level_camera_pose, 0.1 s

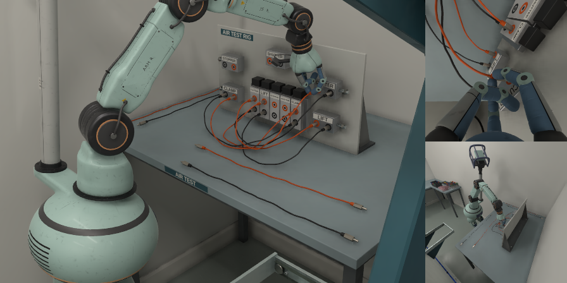R 283 571 1549, 25 95 21, 72 -32 62, 16, tips 0 28 99, 9 -4 142, -10 -3 142. Base. Camera 778, -2 43 90, 100 4 0
R571643637525595521572468562016t500500500i500500500m500500500 B500500500

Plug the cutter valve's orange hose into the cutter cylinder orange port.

R572642638532591526569459559001i487503494m514503494
